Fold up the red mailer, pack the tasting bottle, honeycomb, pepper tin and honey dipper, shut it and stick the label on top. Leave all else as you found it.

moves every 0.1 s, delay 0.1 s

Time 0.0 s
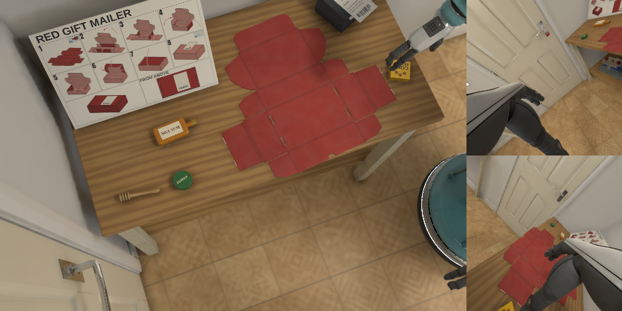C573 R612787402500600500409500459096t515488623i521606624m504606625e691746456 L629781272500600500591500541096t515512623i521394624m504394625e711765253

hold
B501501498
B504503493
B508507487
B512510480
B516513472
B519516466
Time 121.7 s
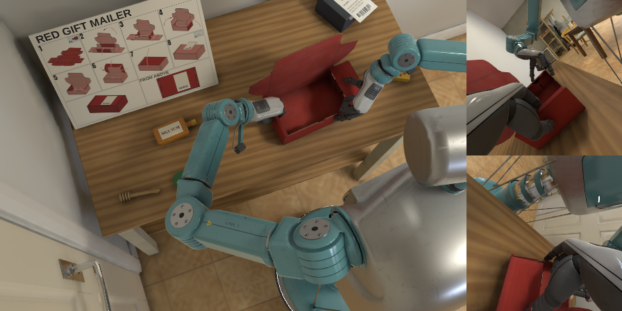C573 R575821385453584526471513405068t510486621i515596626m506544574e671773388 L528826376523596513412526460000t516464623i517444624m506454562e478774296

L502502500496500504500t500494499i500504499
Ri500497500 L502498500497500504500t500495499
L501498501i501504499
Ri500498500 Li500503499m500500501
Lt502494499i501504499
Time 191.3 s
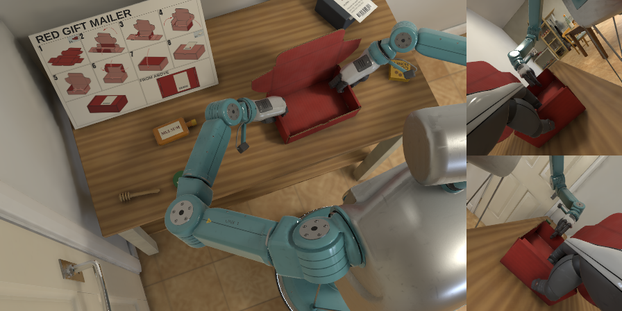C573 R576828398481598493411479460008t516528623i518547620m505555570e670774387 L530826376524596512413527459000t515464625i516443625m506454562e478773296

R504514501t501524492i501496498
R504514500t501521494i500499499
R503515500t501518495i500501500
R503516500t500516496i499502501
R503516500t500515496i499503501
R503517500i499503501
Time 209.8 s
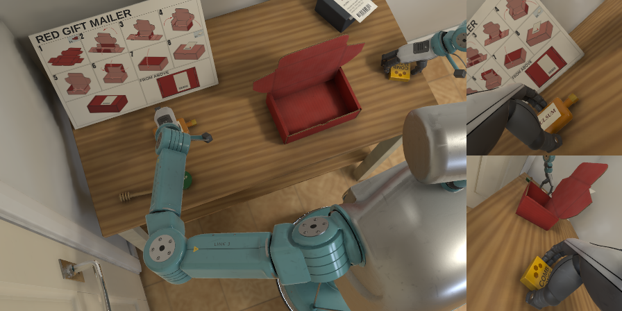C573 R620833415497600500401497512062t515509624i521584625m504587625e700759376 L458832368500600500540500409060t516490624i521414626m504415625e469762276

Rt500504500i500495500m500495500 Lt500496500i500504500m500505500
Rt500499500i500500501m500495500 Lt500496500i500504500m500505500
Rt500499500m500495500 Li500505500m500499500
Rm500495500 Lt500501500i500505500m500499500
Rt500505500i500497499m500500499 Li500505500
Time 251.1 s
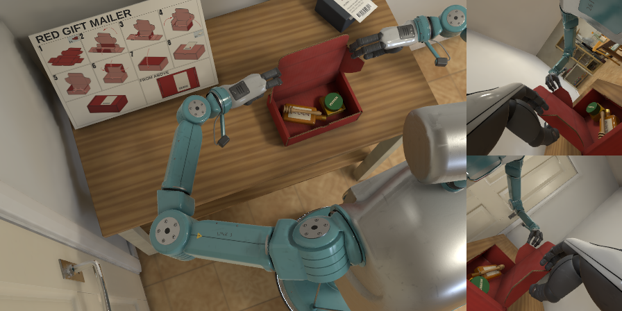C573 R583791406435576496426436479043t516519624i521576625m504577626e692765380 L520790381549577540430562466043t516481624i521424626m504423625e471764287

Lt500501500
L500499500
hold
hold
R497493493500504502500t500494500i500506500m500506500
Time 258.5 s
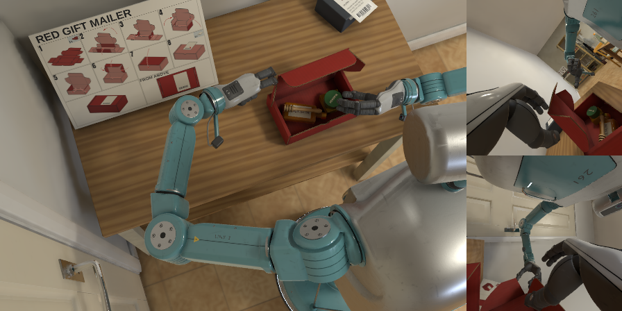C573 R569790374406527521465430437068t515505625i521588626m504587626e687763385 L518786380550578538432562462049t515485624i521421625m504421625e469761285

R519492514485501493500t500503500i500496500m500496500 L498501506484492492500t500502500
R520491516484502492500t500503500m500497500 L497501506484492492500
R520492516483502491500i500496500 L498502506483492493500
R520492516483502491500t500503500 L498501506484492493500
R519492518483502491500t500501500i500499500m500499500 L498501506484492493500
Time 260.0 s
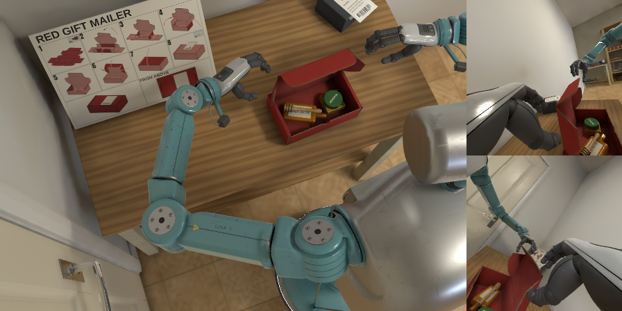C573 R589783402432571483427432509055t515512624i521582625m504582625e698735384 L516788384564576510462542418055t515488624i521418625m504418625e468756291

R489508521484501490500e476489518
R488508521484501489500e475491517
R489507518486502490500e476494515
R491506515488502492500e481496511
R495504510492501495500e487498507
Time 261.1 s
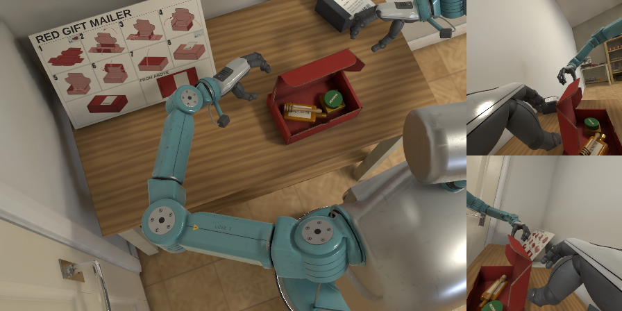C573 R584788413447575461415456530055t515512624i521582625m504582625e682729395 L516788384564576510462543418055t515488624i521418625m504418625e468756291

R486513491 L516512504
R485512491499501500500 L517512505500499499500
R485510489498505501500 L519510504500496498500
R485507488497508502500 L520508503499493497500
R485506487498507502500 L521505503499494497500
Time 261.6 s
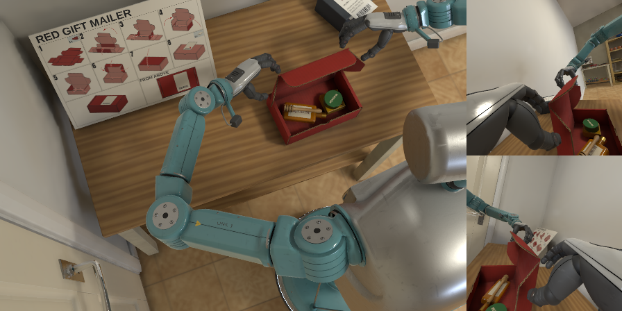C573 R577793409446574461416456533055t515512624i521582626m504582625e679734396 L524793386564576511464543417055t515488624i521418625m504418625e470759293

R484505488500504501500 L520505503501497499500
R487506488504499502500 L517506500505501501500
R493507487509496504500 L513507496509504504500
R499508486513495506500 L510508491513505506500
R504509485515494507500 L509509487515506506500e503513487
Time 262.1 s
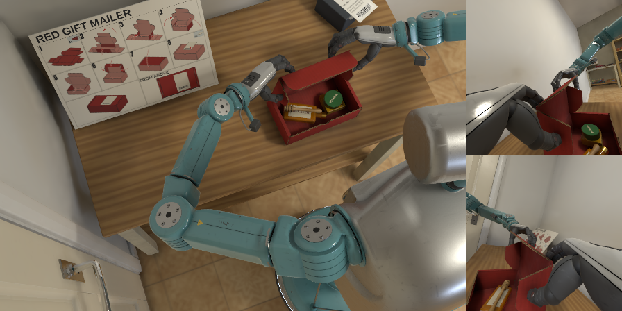C573 R570796402441573466420451534055t515512624i521582626m504582625e679742396 L533796387564575517466547419055t515488624i521418625m504418625e471763293

R506509485516494507500 L507510485516506506500
R506510486517494507500 L507510486517506506500
R505510487517495507500t500500501i501499500 L507510487517506507500
R504511487517495506500i501498500 L506511488516506508500
R504512488517494506500 L506512489516505508500
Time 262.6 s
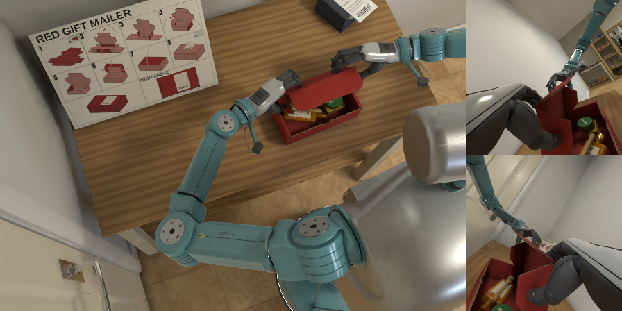C573 R573801396435573481424435509056t515511624i521583625m504582625e685752390 L536800381558575533452563439056t515489624i521418625m504418625e474771285

R504513489517494505500t500502500 L505512489516505508500
R504512491516495505500t500504500i500497500m500499500 L504512490515505508500
R504511492514496504500t500509499i500494500m500497500 L503511492513505508500t500498501
R502507495509497502500t500515498i499490499m500495499 L502507496508503505500
Rt500511498i500492499m500496499
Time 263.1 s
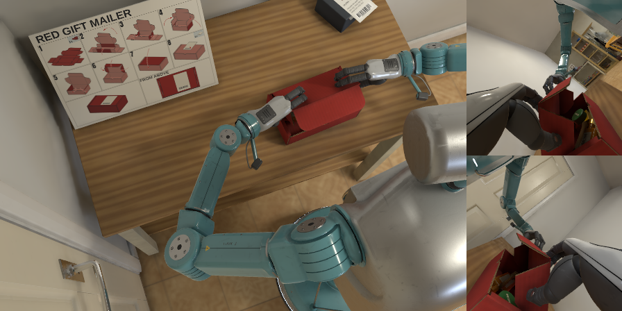C573 R575806391429570496431429483055t516512625i521582625m504581625e688760386 L538806376550572548438569462057t515489624i521417625m504418625e478778278

Rt500505499m500497499 L500500500
Rm500497500 Lt499497499i500503500m500501500
Ri500495500 Lt500494499i500505500m500502500
R504495502499501499500t499500500i500496500m500499500 L499501501500499497500e500501500
R509484506497502497500t499499500i500497500 L496503501500497493500t500493499i500505500m500502500e505507495
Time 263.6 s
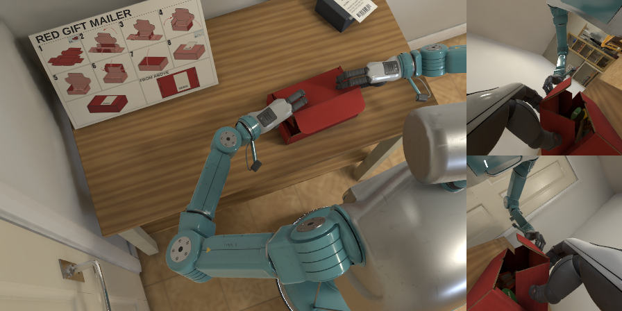C573 R575807391429570497432430480045t516517624i521579625m504575625e688760386 L538807375550572549437569464055t516488625i521419625m504419625e479779278

R509475508494505495500m500501500 L493505500500495489500i500505500m500503500e512514490
R503473508491508492500t500497501i500503501m500504501 L492506500500493486500t499495500i500506500e519520486
R498476508489511490500t500495501i500505501m500506501 L493508500500493486500t499498500m500503500e521522487
R497481507490509491500i500505500 L495507500500495490500t499500500
R499490504494505495500t500498500
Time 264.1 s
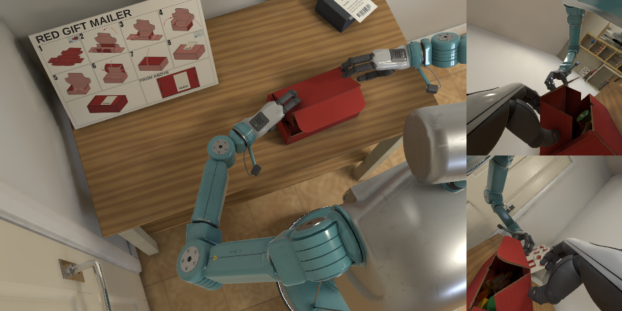C573 R577796394436577496423436496050t515514625i521579626m504578625e691749387 L536808376558561554454579459044t515481624i521422625m504422625e485786273

R500497501
Rm500501500 Lt500501500i500502499
R500500500500500500500 L500500500i500502500
R499496501499501497500 L499501500500499499500t500501501
R498491503497503494500 L499503500500499498500
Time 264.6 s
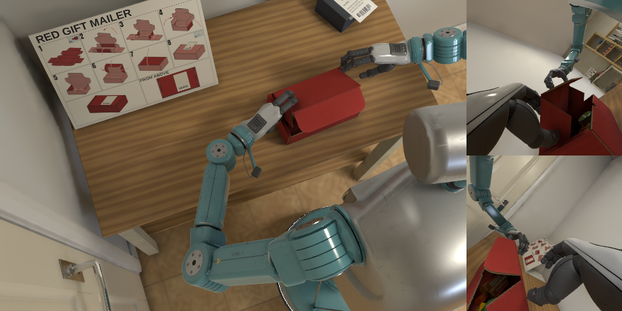C573 R577794395440580495420440503055t515512625i521582625m504582625e691745388 L535809376559559555458581458045t515483624i521422625m504423625e487787272

R494489501494506492500 L499505500500499498500i500502500e509508498
R490492496490509490500 L500505500e509508498
R488495491488511489500 L500504500t501501500e506505499
R487497489488511490500
R486498487488511490500
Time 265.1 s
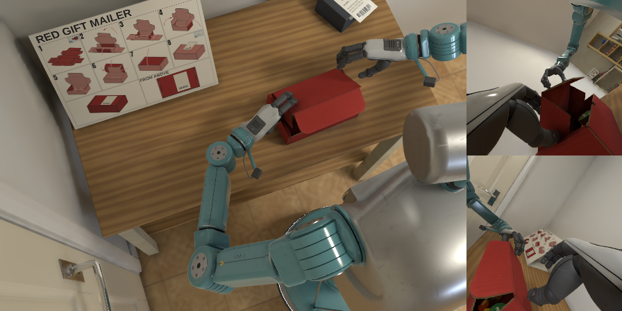C573 R574790394451587490414454520055t515512625i521582625m504582625e685734393 L535810376560557556461582458046t515483625i521421626m504423625e490790272

R485498487488512490500
R486500486488512490500
R488504484487511490500
R490506483487511490500 Lt500501500
R490507482488512490500
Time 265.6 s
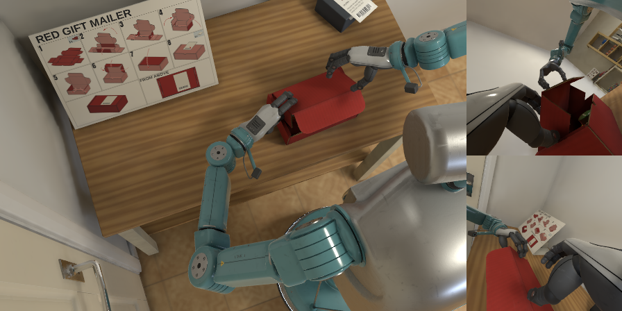C573 R568791386465591479414477546055t515512625i521582625m504582625e674729398 L535810376559558556461582458046t515483625i521421626m504423625e490790272

R491508482488511490500e471496507
R491509483489511490500
R493511488493509494500
R496515493499505500500
R499516498506503506500
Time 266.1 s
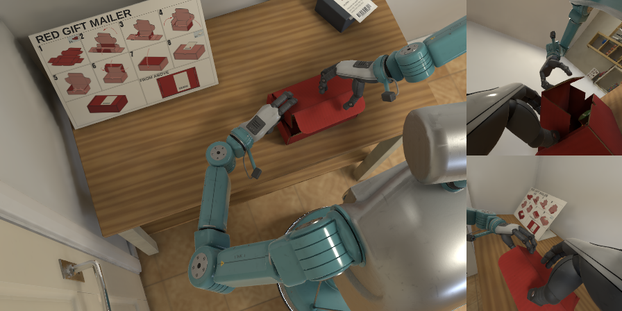C573 R564795377474591467423501564055t515512625i521582625m504582625e660729402 L535810376559558556461582458046t515483624i521421626m504423625e490790272

R500514500511503510500
R501513501514502512500
R501516502515499513500
R501516503514494512500e516529491
R501514505513490510500e515518492 Lt500501500i500499500m500499500
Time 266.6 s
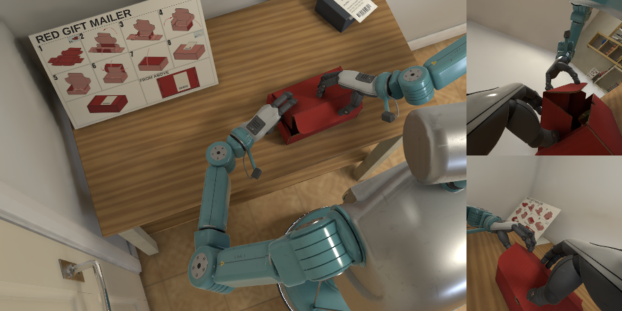C573 R563803377459590484427478565055t515511625i521582625m504582625e665747400 L535810376559558556460582458045t515483624i521423626m504423625e490790272

R501512507513488507500 Lt500506500i500495500m500495500
R502511508512487505500 Lt500507500
R502508506508490503500 Lt501508500i500496500
R501505504504495502500t497501499 Lt501509500
Rt496500499 L500502500t501509500
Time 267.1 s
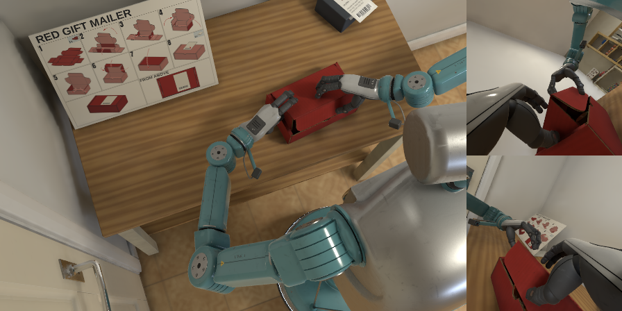C573 R563808380450586493421457544055t518512625i521582625m504582625e671752397 L535810376559558556460582458050t515484624i521419626m504419625e490790272

Rt495500500 Lt501510500
Lt501510500
R501501502502499500500t494500500 Lt501511500
R501501504505494501500 L500503500t501512500
R502502506509489502500 L500504500
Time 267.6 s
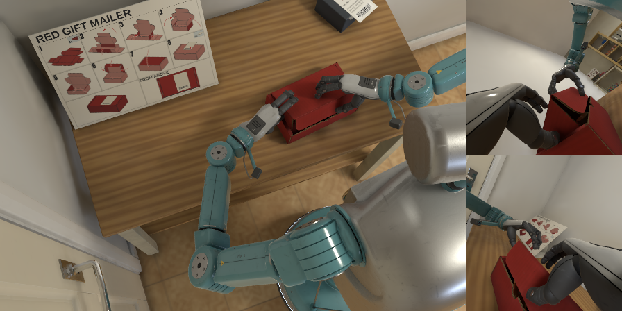C573 R563808380449586493421456542055t517512624i521582625m504582625e672753396 L535810376559557556461582458051t515485624i521418626m504419625e490790272

R504503507511486504500t494499500 Lt501513500
R505505504511486504500 Lt501514500
R506507499511487502500
R506506494508489499500 Lt501515500
R506503490502495495500t494500499i501497500 Lt501516500
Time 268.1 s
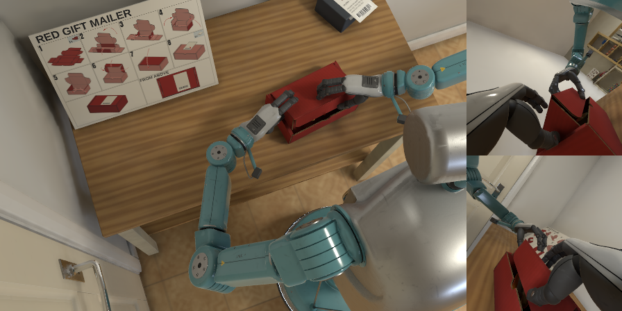C573 R565809381445584496417447517057t515511625i521584625m504582625e676755394 L535810376560557556461582458052t515485624i521418626m504419625e490790272

R505500488497501490500t495501499i501495500
R504500489495504486500e475463518 Lt501516500
R503502490494504483500t501501500i501494500 L499504499t501517500
R501503493496502481500t504500500 L496500498
R500504496497500480500i501495500 L492495495t501518500
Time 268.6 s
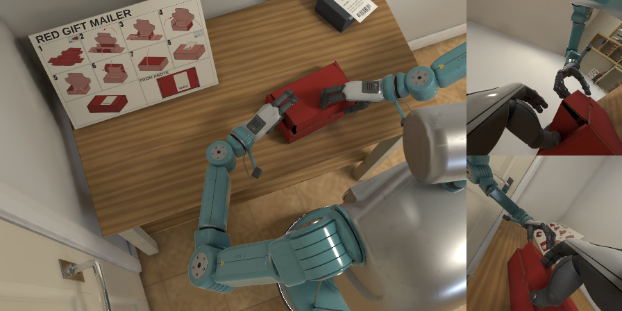C573 R568810376461592493409463519056t510512624i521583625m504583626e668742400 L535810376560557556461582458052t515486624i521418626m504419625e490790272

R499504498497499480500t503500500i500496500 L484490492t500517499
R498504499496499481500m500498499 L479487489t499508499
R498504500495500481500 L477485489t499491500e495492487
R497504501494500482500i499500500 L479488490t499487500
R497505501495500485500i500503500 L487494494t499489500
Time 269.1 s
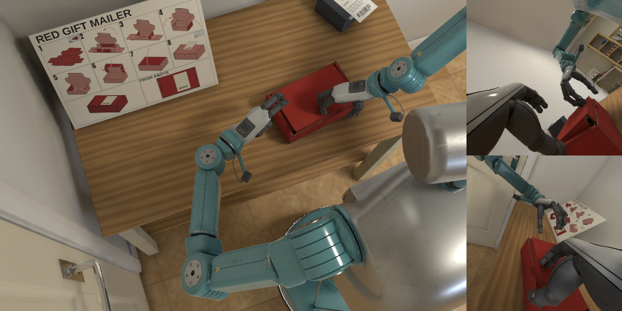C573 R568813374494599487402496519054t514512624i521579625m504582625e645719402 L527805372559558556461582458066t516500624i521418626m504419625e486786267

R498506501496500489500i500503500 Lt500494500
R499507501m499499501 L500500500
R500507500499501498500
R501506500 Lt500499500
R500496500m500500501
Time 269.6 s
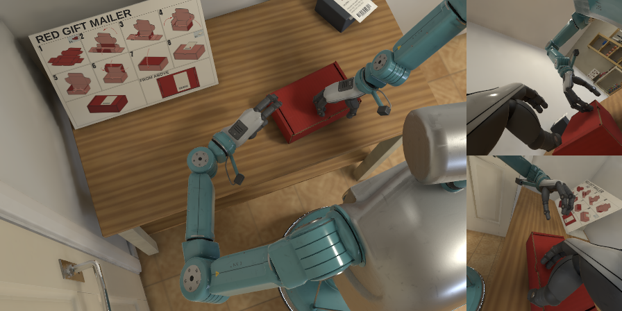C573 R568815375510598481403513520054t514512624i521581625m504581625e630710397 L524803370559558556461582458055t515489624i521418626m504419625e486785266

R501475500
R500461499m500501500e503460484
R500472499e503472488
Re500489495
R500500501
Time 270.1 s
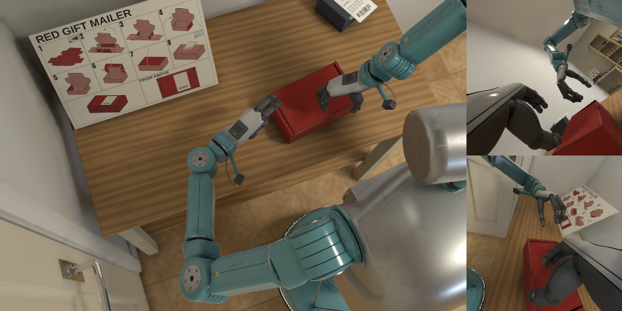C573 R568804374509598481403513520055t514512624i521581625m504581625e631699393 L524803370560558556461582458055t515488624i521418626m504419625e486785266

hold
hold
hold
B500499502
B499496513
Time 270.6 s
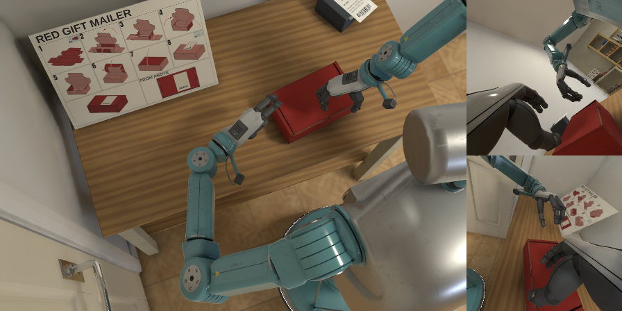C573 R568804375510598481403514520055t514512624i521581625m504582625e631698393 L524803370559558556461582458055t515488624i521418626m504419625e486785266

B498490530
B497485547
B497481558
B497480560
B497482555
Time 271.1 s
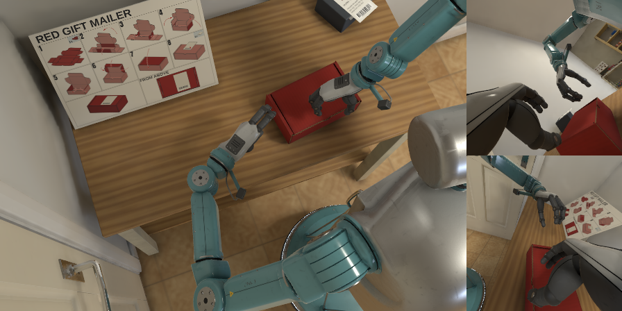C573 R563804371512598482401514507055t514512624i521581625m504582625e623698397 L519803361552558563466582453055t515488624i521418626m504419625e495785253

R500500500 B497486544
B498492527
hold
hold
hold
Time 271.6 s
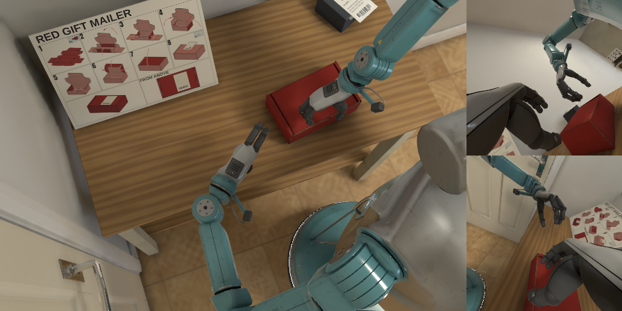C573 R558804367514598484401514494055t514512624i521581625m504582625e614698401 L516803351543558570473582449055t515488624i521418626m504419625e507785240

hold
hold
R507501510501501505500t501505500i500495500m500495500 L504499509496504505500t500496500i500504500m500504500
R514503522501501510500 L508499518491508510500t500490500i500510500m500510500
R522505533501502514500t501505500i500495500m500495500 L511498524489509513500t500497500i500502500m500501500
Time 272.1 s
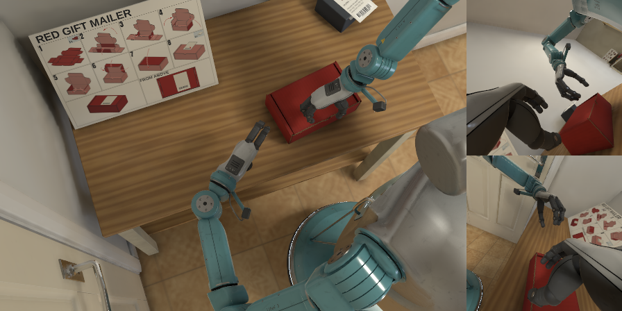C573 R560805370510598485401509495051t515514624i521579625m504580625e617700403 L517803353543562566468579447052t515487624i521420626m504420625e505785242

R525506537502502517500t500504500i500495500m500495500 L511499523488509513500t500492499i500505499m500502500
R526505538502502518500t500504500i500495500m500495500 L510499522489509513500t500498500i500504500m500503500
R526506540502502518500 L509499522489509512500t500497500m500505500
R526506540502502518500t500499500i499500500m501500500 L510499523489509512500t500498500m500505500
R526507539502503518500t500503500i500497500m500498500 L510499522489509512500t500495500i500503500m500501500e487482540
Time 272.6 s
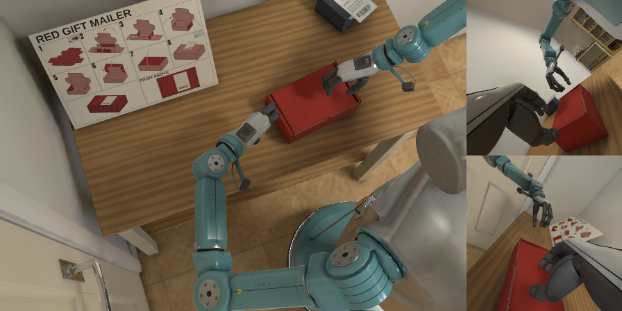C573 R571807389480597488402479498038t515519624i521572625m504573625e656722417 L522804365536582545443557441037t515480624i521428626m504427625e494777258

R522506533502502515500t500501500i500500501m500499500 L509499518491507511500t500499500i500500499m500501500e491484534
R518506526502502511500t500502500i500498500 L506499514493505509500t500497500i500503499m500501500
R514504521501501510500t500501500i500501500 L505499512494505507500t500501500i500499500
R514504521501502510500m500501500 L505500512494505506500
R515505522501502510500 L507500512494505506500
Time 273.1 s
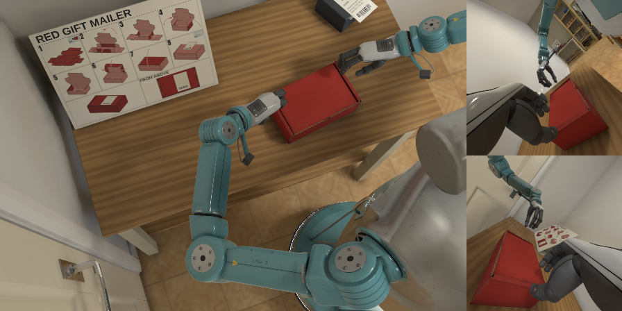C573 R580810404457590491410457500036t515521624i521571626m504572625e683741409 L526804373525593528428537442032t516477624i521430625m504429625e490770275

R515505522501501510500 L506500512494505507500
R514504522501501510500e510512490 L506500512494505507500m500499500
R516505527501502512500e507510492 L507500515492506508500
R521507534502503516500 L510500520491508511500
R525510538502503518500 L511499523490509513500
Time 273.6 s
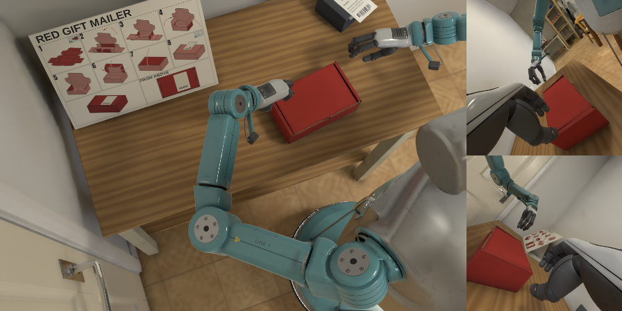C573 R587812417440580494420440501037t515521624i521572626m504573625e691750402 L529804379515598514418520446034t515478624i521429625m504428625e491765289

R526510540502502518500 L512500523489509513500
R525509539502502518500 L508500517491507509500
R524509539502502518500 L504500508496503505500
R522509535502502517500
R518508530502502514500
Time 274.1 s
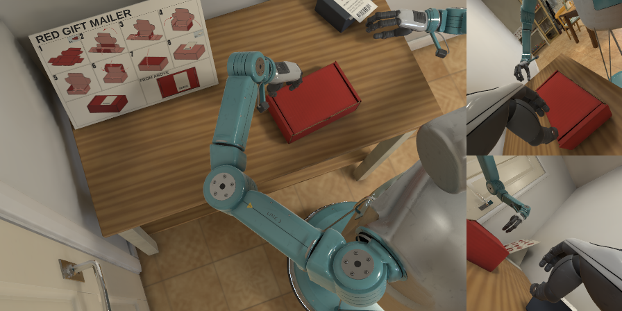C573 R600816438418557499443418501037t515521624i521572626m504573625e687761400 L532804387500600500411500454034t515478624i521429625m504428625e498758309

R512506519501502509500
R505503509501501504500
hold
hold
hold
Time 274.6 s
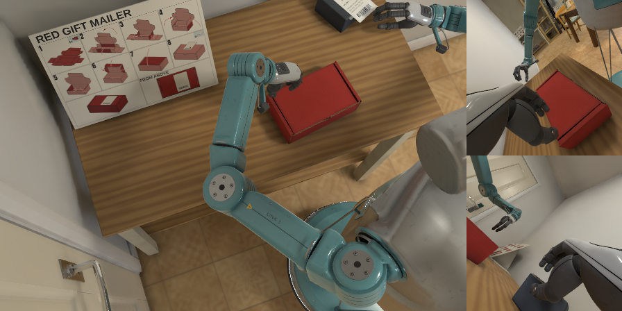C573 R604817444412547502453412501037t515521624i521572626m504573625e679770400 L532804387500600500411500454034t515478624i521429625m504428625e498758309

hold
R499500501i500499500m500499500
R492500507t500504500i500494500m500495500
R485500515
R482500519500501500500i500494500m500495500
R483500519t500503501i500494500m500495500
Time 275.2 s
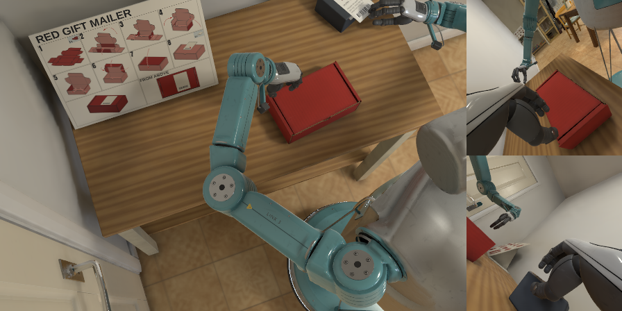C573 R600817448412547502453412501029t515524624i521567626m504569625e675771401 L532804387500600500411500454034t515478624i521429625m504428625e498758308

R489500512t500503500i500494500m500495500
Rt500504500i500494500m500495500
Rt500505500i500494500m500495500
Ri500494500m500495500
Rt500504500i500494500m500495500
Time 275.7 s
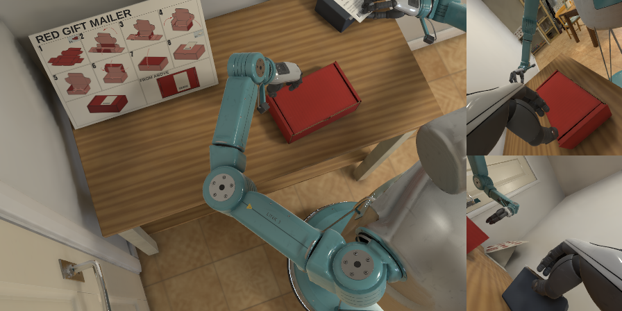C573 R596817452412547503453412501016t516529624i521559626m504561626e667774403 L532804387500600500411500454034t515478624i521429625m504428625e498758308

Rt500505500i500494500m500494500
Rt499505500i500494500m500494500
Rt499505500m500494500
Rt500505500i500498499m500495500
Rt500505500
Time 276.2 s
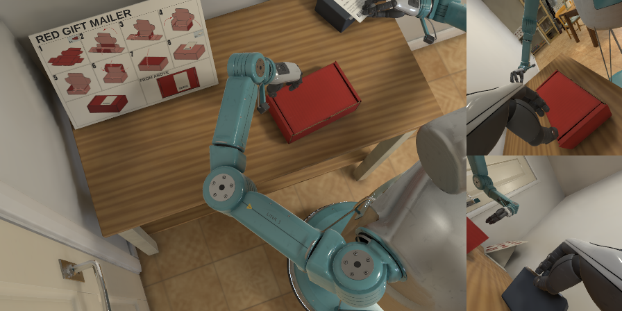C573 R596817452412547503453412501003t515535625i521553626m504553626e668773403 L532804387500600500411500454034t515478624i521429625m504428625e498758308

Rt500503499i500495498m500498499
R500500500t501507498i499492498m500497498
R501498499t501512495i499488496m501495496
R503495497t501513495m501495497
R506492495t501510496i499491496
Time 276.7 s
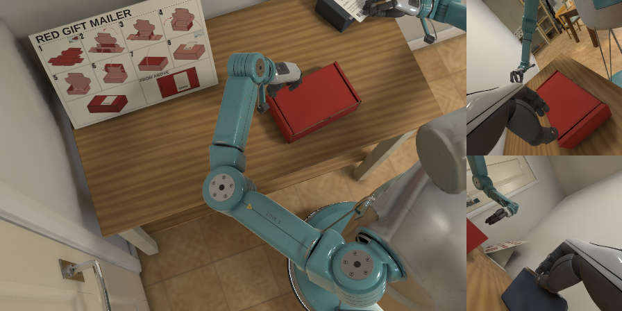C573 R596816452412547503453412501000t515538624i521551626m504551624e668773403 L532804387500600500411500454034t515478624i521429625m504428625e498758308

R508490492t502509497i499490496
R507487492t501509497
R506486493t501510497i499492497
R507481492
R508476488500500501500
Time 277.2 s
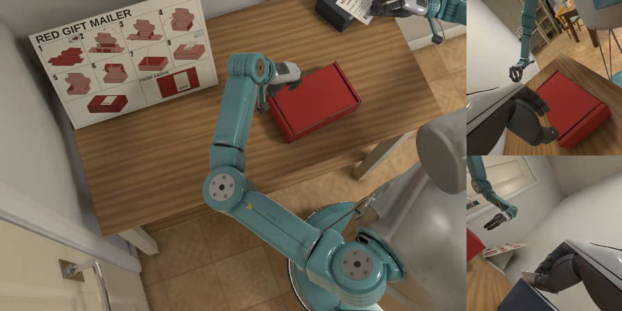C573 R599810449412547503453412501000t515539624i521549625m505551624e678768402 L532804387500600500411500454034t515478624i521429625m504428625e498758308

R502472481499501502500
R494472475499502503500
R483477466499504506500
R475484460499505508500
R470492455498505509500e504504495
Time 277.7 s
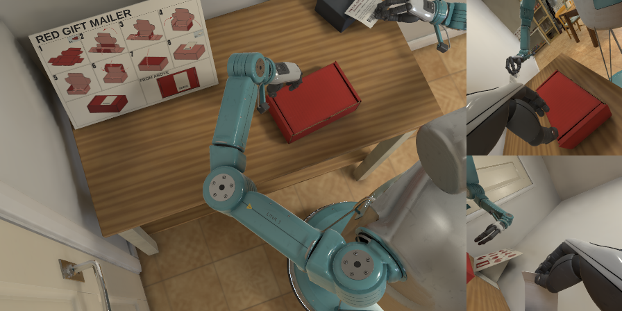C573 R596798436409542506458409504000t515539624i521549625m505551624e691758399 L532804387500600500411500454034t515478624i521429625m504428625e498758308

R468498453498505509500
R467501452499506509500
R467502451499506509500
R468503452499506509500 L501500499
R468503452499505509500
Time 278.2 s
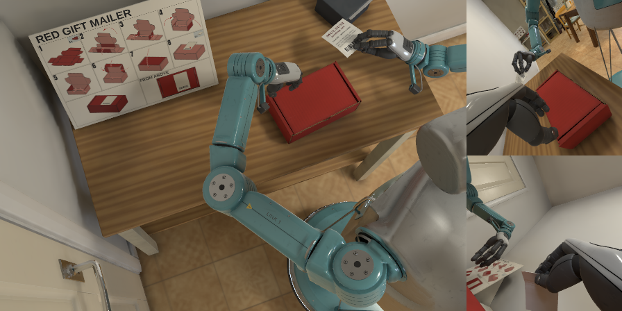C573 R580796412405528515474404511000t515539624i521549625m505551624e690766395 L532804387500600500411500454034t515478624i521429625m504428625e498758309

R467503452499505509500t502511496
R468502453499506509500
R472502459499505508500
R477502467499504506500e478527481
R487501481
